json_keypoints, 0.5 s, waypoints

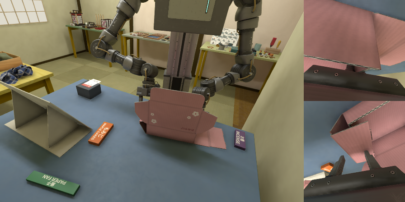R 371 -157 96, 48 3 -88, 25 95 17, 60. L 411 109 21, 53 -3 -84, 6 100 0, 3. Base. Camera 1018 -50 586, -83 -10 -55, -16 99 6
{"right": {"points": [313.1, -160.6, 201.1, 360.9, -195.1, 89.1, 380.7, -118.9, 102.6]}, "left": {"points": [347.2, 113.1, 122.8, 412.1, 120.3, 21.4, 410.6, 97.9, 21.4]}, "base": [0.0, 0.0, 0.000]}

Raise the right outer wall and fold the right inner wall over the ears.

{"right": {"points": [312.5, -155.3, 195.2, 359.8, -189.5, 82.9, 379.2, -113.0, 96.4]}, "left": {"points": [346.4, 113.9, 118.0, 412.0, 119.3, 17.2, 410.6, 99.4, 17.2]}}
